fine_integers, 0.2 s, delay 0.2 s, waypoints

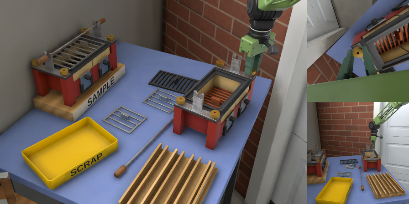R 923 -263 131, 0 0 -100, -28 96 0, 24. Base. Camera 65 416 797, 74 -29 -60, -35 -94 1
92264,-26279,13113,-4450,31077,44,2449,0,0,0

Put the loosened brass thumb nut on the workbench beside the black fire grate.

92271,-26268,13153,-14361,27922,-75,46,-6,4,-2
